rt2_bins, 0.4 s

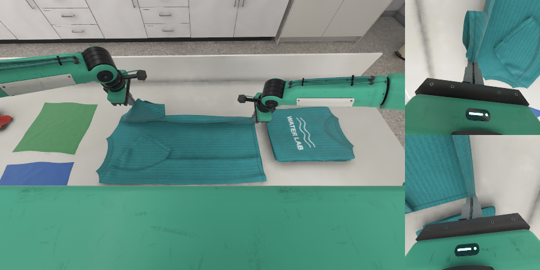R 562 -233 878, 23 0 -97, 97 1 23, 4. L 562 280 982, 23 1 -97, -97 -1 -23, 2. Base. Head 0 60. Camera 121 1 1490, 50 0 -87, 0 -100 0

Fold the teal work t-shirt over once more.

0 127 128 128 128 127 128 255 125 128 128 128 126 128 255 128 128 128 128 128
